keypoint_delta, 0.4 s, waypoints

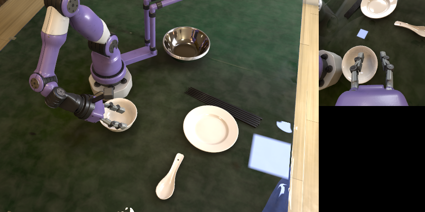R -107 709 471, 70 69 18, 16 9 -98, 42. Camera 797, 1 81 59, 100 -1 0

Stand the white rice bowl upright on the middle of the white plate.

R490505481525485477477518486
